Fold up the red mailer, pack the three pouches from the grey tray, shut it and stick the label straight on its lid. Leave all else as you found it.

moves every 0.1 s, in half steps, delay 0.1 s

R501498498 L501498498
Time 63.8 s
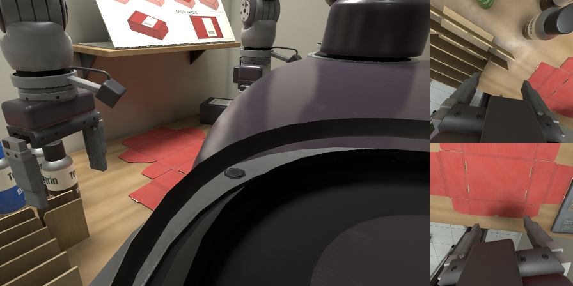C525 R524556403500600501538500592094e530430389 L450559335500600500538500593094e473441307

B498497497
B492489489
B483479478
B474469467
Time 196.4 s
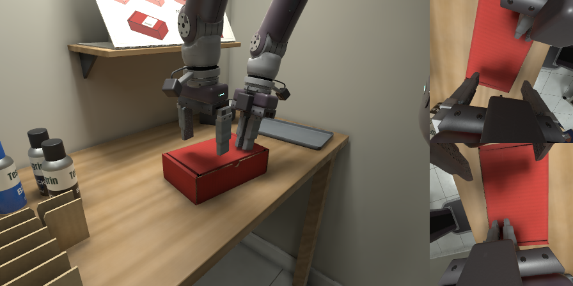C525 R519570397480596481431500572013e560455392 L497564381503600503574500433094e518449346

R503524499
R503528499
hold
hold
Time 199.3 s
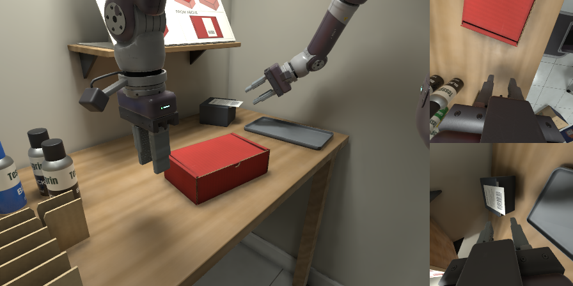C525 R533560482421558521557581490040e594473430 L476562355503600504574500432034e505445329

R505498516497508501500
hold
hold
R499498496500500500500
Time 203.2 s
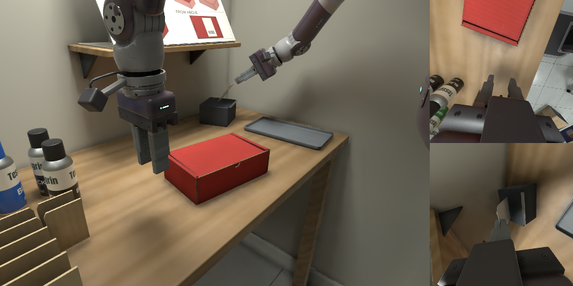C525 R522547492423558527554582481000e589468429 L476562355503600503574500432034e505445329

R473468396466500470500
R478476381463506460500
R493476401471518459500
R504474432485528461500
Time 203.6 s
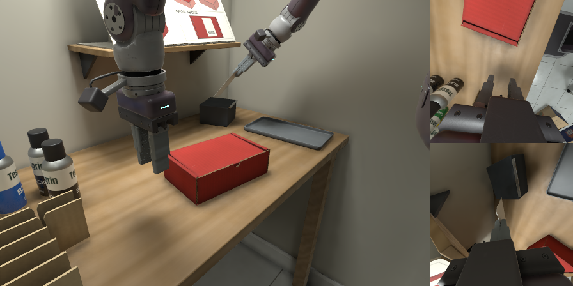C525 R518540472435575513568564465000e583451421 L476562355503600503574500432034e505445329

R507474447493534464500
R509480448499534470500
R509494440504530482500
R512508432505528491500
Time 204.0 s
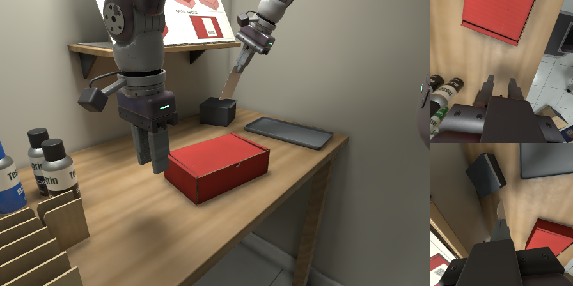C525 R519535460460589520571544445000e577438410 L476562355503600503574500432034e505445329

R509510434503526497500
R494506441502516507500
R483504450500510513500
R479502455499508515500
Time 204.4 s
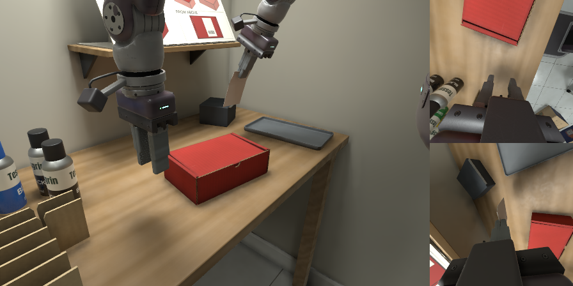C525 R520537446465589529561545435000e573433401 L476562355503600504574500432034e505445329

R479502455499506515500
R476502446501506517500
R465502421503508522500
R460508396508510521500
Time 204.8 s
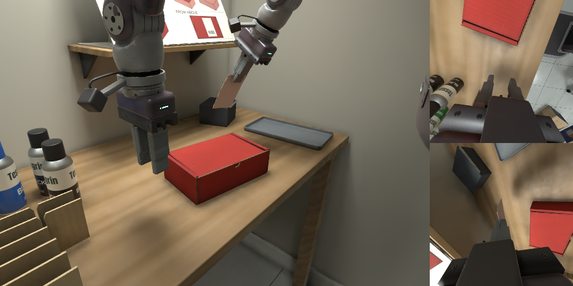C525 R515538437458585531552551432000e572433395 L476562355503600504574500432034e505445329

R470518385516512508500
R488524391521510494500
R498524403521506488500
R497520419517502487500 L502498501
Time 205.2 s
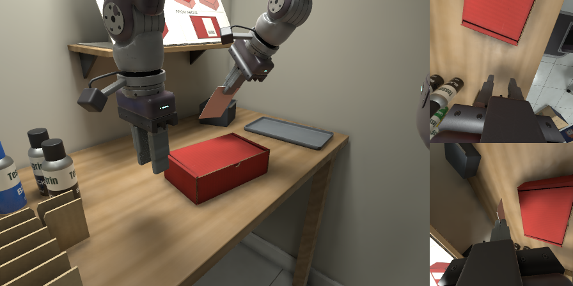C525 R508542411456578545543562435000e560435375 L476562355503600504574500432034e505445329

R495516437509498490500
R495510456506498496500
R499504479503498499500
hold
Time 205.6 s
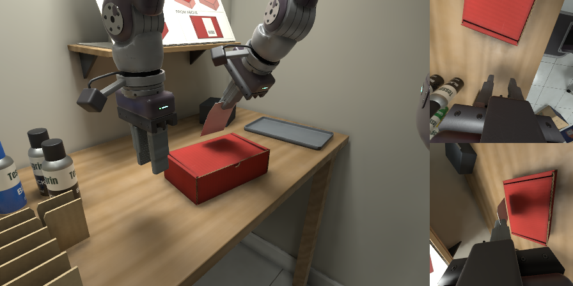C525 R507546400460577550547564440000e557438367 L476562355503600504574500432034e505445330

hold
hold
hold
hold
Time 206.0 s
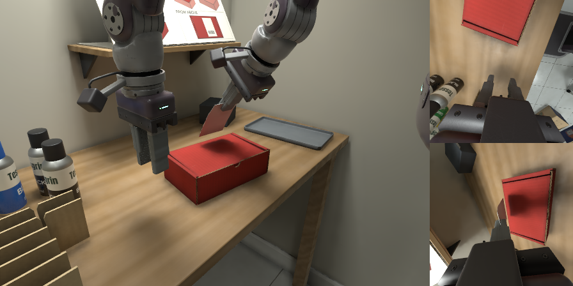C525 R507546399460577550548564440000e557438367 L476562355503600504574500432034e505445330

R504498501 L504498501
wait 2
R502498501
hold
R502502501
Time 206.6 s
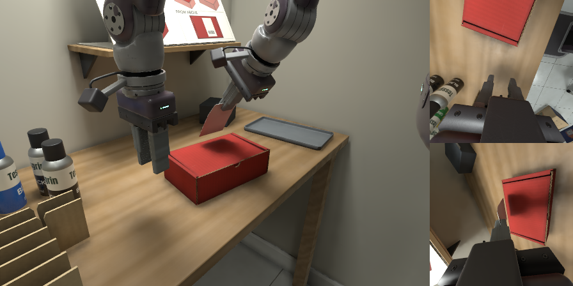C525 R507546399460577550548564440000e557438367 L476562355503600504574500432034e505445330

R499512502
R499522504502500501500
R499524502
R503522497
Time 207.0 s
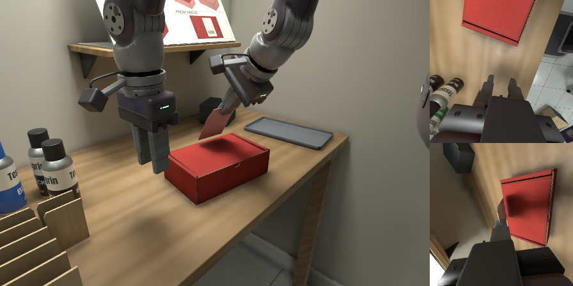C525 R506549400460576550548564440000e555440367 L476562355503600504574500432034e505445330

R512522489
R517524480
R523530476
R523536476
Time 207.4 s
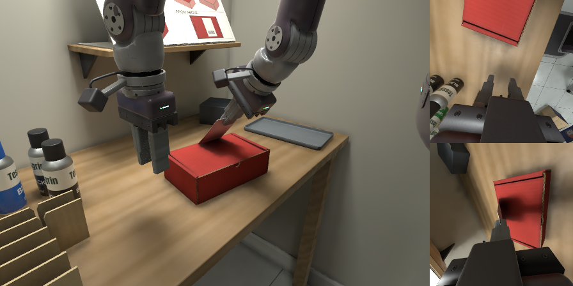C525 R508555397460576551548565440000e553444366 L476562355503600504574500432034e505445330

R520544477
R516546484
R512544489
R506534494
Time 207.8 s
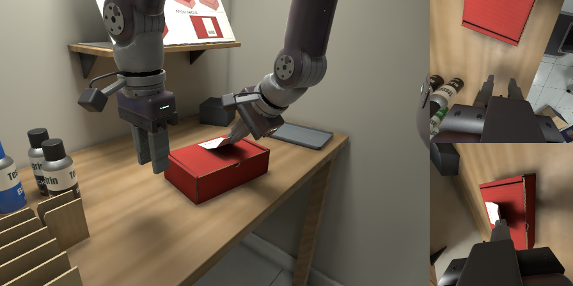C525 R512564393460576551548565440000e550452362 L476562355503600504574500432034e505445330

R505520497
R502504501500500500515
R498490506
R498486506500500500509
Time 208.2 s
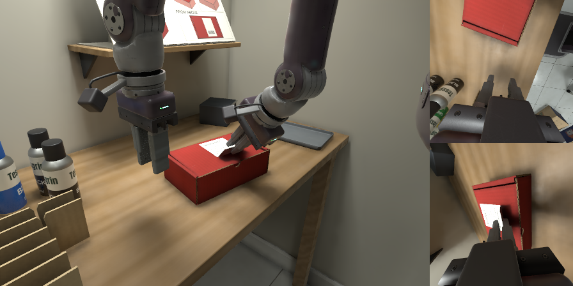C525 R512568392460576551548565440015e548456362 L476562355503600504574500432034e505445330

R503486499
R510488489
R519490481
R523490474
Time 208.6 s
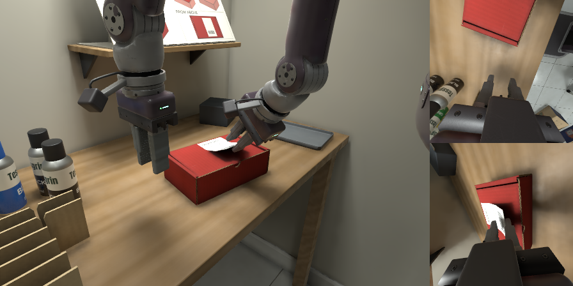C525 R513565391460576551548565440018e549454362 L476562355503600504574500432034e505445330

R527484469
R525480470500500500503
R517486480
R508496494
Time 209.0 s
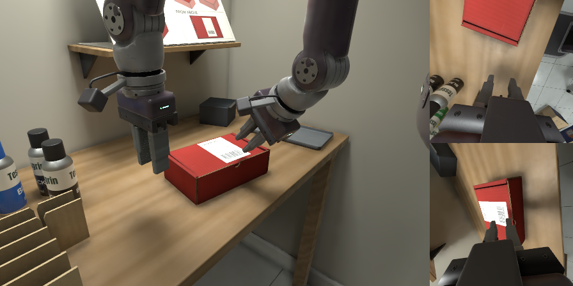C525 R518562385460576550548565440021e551451356 L476562355503600504574500432034e505445330

hold
hold
hold
hold
R486496518498500499497
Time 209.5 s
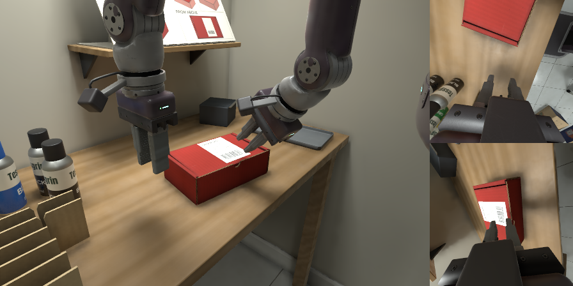C525 R518562385460577550548564440021e551450356 L476562355503600504574500432034e505445330

R467496542495500496500
R452498564492500493497
R443498576488500492495
R444502574487500494500
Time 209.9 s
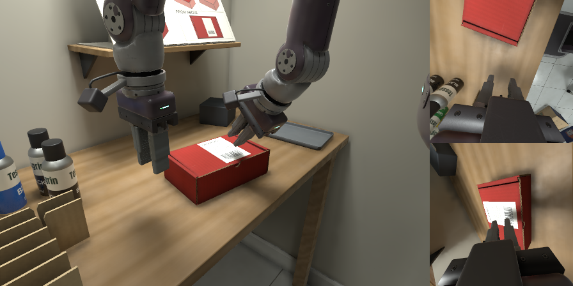C525 R511562393462579548550561438015e551450364 L476562355503600504574500432034e505445330

R452508564489500494500
R463518549493500496500
R476524534495500496500
R488526517
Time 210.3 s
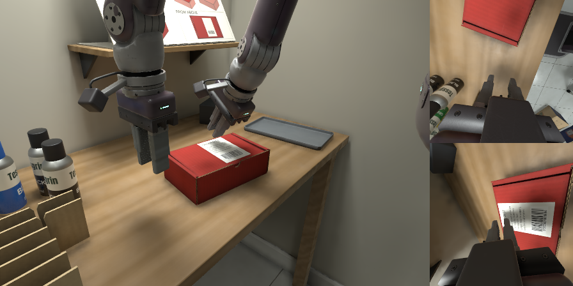C525 R501565407467584542553554434013e549453376 L476562355503600504574500432034e505445330

R497526503
R503522499
R503516497
R503512499
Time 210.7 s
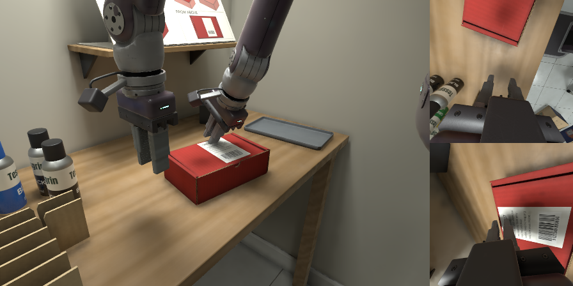C525 R499570409468585541553552433013e547459378 L476562355503600504574500432034e505445330

R503512499
hold
hold
R503492499
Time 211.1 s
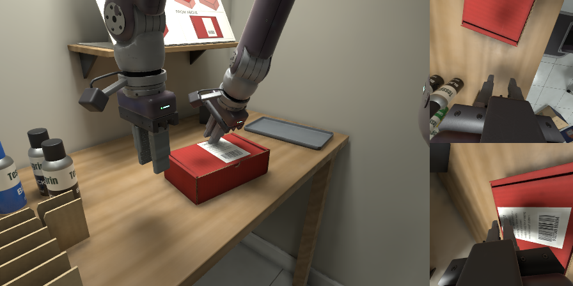C525 R499570409467585541553553433012e547459378 L476562355503600504574501432034e505445330

R506474494
R525474470
R544488449
R537506459 L505496497500500500500
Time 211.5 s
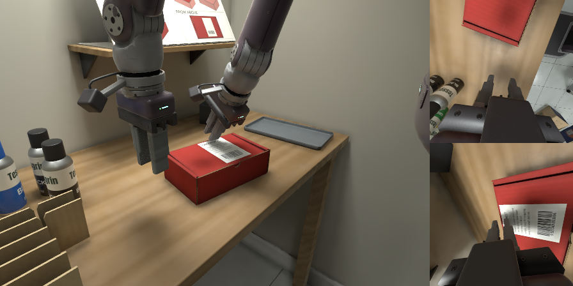C525 R500567407467585541553552433013e548455376 L476562355503600504574500432034e505445330

R516518484
R503524499
R501520503
hold
